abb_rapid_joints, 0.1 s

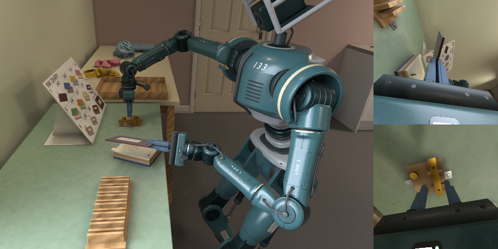R joints 102 59 -122 84 -81 68 -150, 492 -402 63, 1 0 -100, 15 99 0, 40. L joints 12 25 -58 117 -52 -37 -38, 448 -14 112, 89 -46 1, -17 -32 93, 3. Torso joints 397. Base. Camera 572 801 604, -26 -86 -45, -96 26 5
T_ROB_R: MoveAbsJ [101.8,59.3,-122.4,84.2,-81.4,68.1,-150.1], vmax, fine, tool0;
T_ROB_R: g_MoveTo 40.4;
T_ROB_L: MoveAbsJ [12.3,24.8,-58.1,116.5,-52.3,-37.1,-38.4], vmax, fine, tool0;
T_ROB_L: g_MoveTo 3.3;
Set_torso [397.2];
Set_base [0.0,0.0,0.0];

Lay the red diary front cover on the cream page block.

T_ROB_L: MoveAbsJ [9.9,19.9,-57.8,112.9,-54.9,-33.4,-31.4], vmax, fine, tool0;
T_ROB_L: g_MoveTo 0.4;
